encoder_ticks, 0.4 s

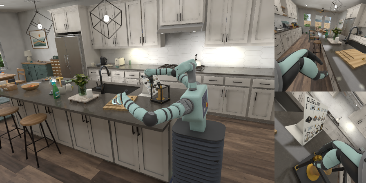R joints 106 63 -93 65 122 -129 154, 593 -408 202, 0 1 -100, 1 -100 -1, 13, tips 11 27 104, 20 53 106, 5 51 104. L joints 54 88 -31 100 116 -51 69, 561 301 250, 18 -75 -64, -97 -23 0, 13, tips 13 -21 104, 13 -58 106, 6 -37 62. Torso joints 254. Base. Camera -251 1393 786, 47 -82 -31, -87 -48 -6
3253,2762,995,2791,3438,581,3804,13,11,27,104,20,53,106,5,51,104,2668,3050,1692,3187,3365,1467,2839,13,13,-21,104,13,-58,106,6,-37,62,254,0,0,2048

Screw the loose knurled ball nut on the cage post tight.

3242,2787,1019,2837,3390,612,3747,18,11,24,105,21,56,106,5,54,104,2667,3052,1693,3188,3367,1468,2838,13,13,-21,104,14,-57,106,6,-37,62,254,0,0,2048
